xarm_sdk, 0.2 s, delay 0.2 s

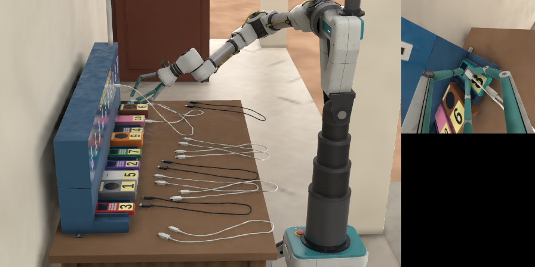R 743 -394 72, 78 -12 -61, -60 10 -79, 27, tips 0 -20 199, 18 9 199, -17 9 199. Base. Camera 671 2198 1052, -7 -91 -40, -100 7 0
arm.set_servo_cartesian([743.3, -393.8, 72.2, -127.5, 0.2, -98.8])
arm.set_gripper_position(131)
arm.move_thumb(0.0, -20.2, 199.2)
arm.move_index(17.8, 8.7, 198.8)
arm.move_middle(-17.5, 8.7, 198.9)
base.move(0.0, 0.0, 0.0)

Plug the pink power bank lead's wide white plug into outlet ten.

arm.set_servo_cartesian([743.4, -393.8, 70.7, -127.6, 0.2, -98.8])
arm.set_gripper_position(0)
arm.move_thumb(0.0, -5.7, 195.2)
arm.move_index(0.2, 0.3, 193.2)
arm.move_middle(0.3, -0.3, 193.5)
base.move(-0.1, 0.0, 0.0)
